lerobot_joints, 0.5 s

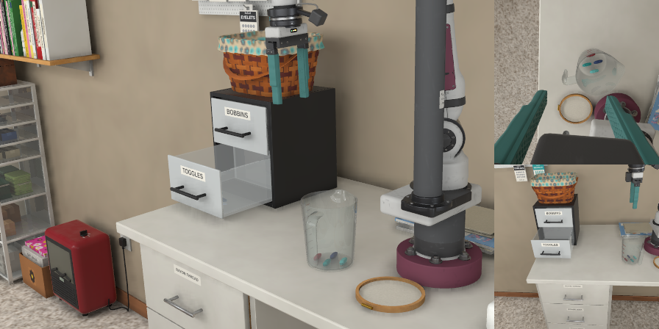R joints -39 -2 92 -36 112 1, 228 185 377, -3 -1 -100, 1 -100 1, 65. Camera -765 1142 636, 74 -62 -28, -65 -75 -5
{"j1.pos": -38.7, "j2.pos": -1.6, "j3.pos": 91.9, "j4.pos": -36.1, "j5.pos": 111.8, "j6.pos": 1.5, "grip.pos": 81}

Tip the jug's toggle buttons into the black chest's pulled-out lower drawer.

{"j1.pos": -43.0, "j2.pos": 15.5, "j3.pos": 89.3, "j4.pos": -26.0, "j5.pos": 105.4, "j6.pos": 0.3, "grip.pos": 68}
